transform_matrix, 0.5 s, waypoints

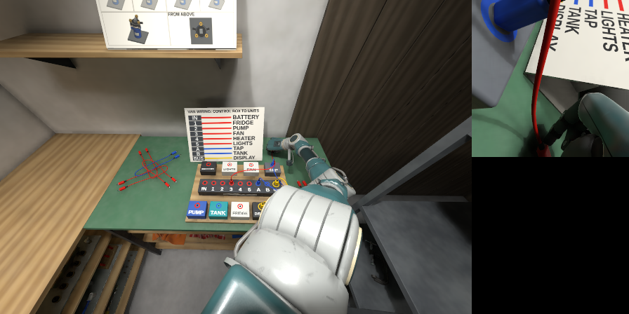R 309 -730 816, 18 -48 -86, 94 35 0, 7, tips 15 31 124, 15 63 125, 6 43 74, -10 40 66, -22 39 60. Base. Head -54 49. Camera 97 -70 1520, 39 -52 -76, -80 -59 0
matrix: -0.302 0.936 0.182 0.309 0.802 0.353 -0.483 -0.730 -0.516 0.000 -0.857 0.816; gripper: 0.007; thumb: 0.015 0.031 0.124; index: 0.015 0.063 0.125; middle: 0.006 0.043 0.074; ring: -0.010 0.040 0.066; little: -0.022 0.039 0.060
base: 0.000 0.000 0.000
head: -0.935 0.856

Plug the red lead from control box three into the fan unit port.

matrix: -0.302 0.936 0.182 0.308 0.802 0.353 -0.482 -0.730 -0.516 0.000 -0.857 0.816; gripper: 0.000; thumb: 0.015 0.040 0.123; index: 0.017 0.052 0.124; middle: 0.006 0.044 0.074; ring: -0.010 0.041 0.065
